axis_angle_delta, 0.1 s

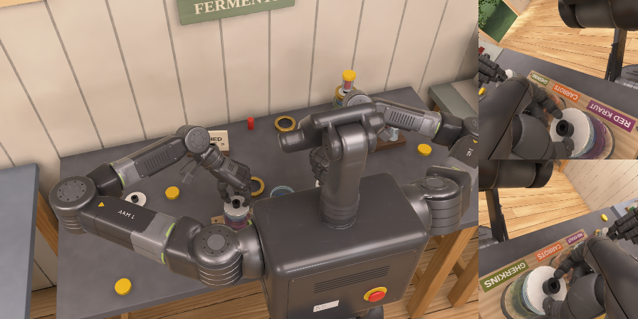R 294 -122 153, -2 1 -100, -50 87 2, 17, tips 15 25 125, 15 69 126, 6 44 70, -10 39 63, -22 40 57. L 290 137 154, -1 0 -100, 50 86 -1, 17, tips 15 -24 125, 15 -70 126, 7 -43 72, -10 -40 62, -22 -39 57. Base. Camera -426 250 1134, 65 -12 -75, -23 -97 -5

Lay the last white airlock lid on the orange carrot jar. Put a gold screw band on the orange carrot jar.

right gripper: 1.7; thumb: 0.0 0.0 0.0; index: 0.0 0.0 0.0; middle: 0.0 0.0 0.1; ring: 0.0 0.0 0.2; little: 0.1 0.0 0.2
left position: 0.0 0.0 0.0; gripper: 1.7; thumb: 0.1 0.1 0.0; index: 0.0 0.1 0.0; middle: 0.0 0.0 0.2; ring: 0.0 0.1 0.2; little: 0.1 0.0 0.3
base: 0.0 0.0 0.0
